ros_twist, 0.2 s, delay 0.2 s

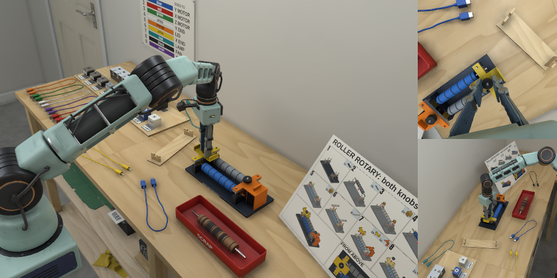R 648 125 93, 0 0 -100, 32 95 0, 26. Base. Camera -72 -739 888, 54 63 -56, 77 -64 2

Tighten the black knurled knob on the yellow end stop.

twist: {linear: {x: 0.001, y: 0.002, z: 0.005}, angular: {x: 0.00, y: 0.00, z: -1.98}}
gripper: {position: 0.000}
cmd_vel: {linear: {x: 0.000, y: 0.000}, angular: {z: 0.00}}
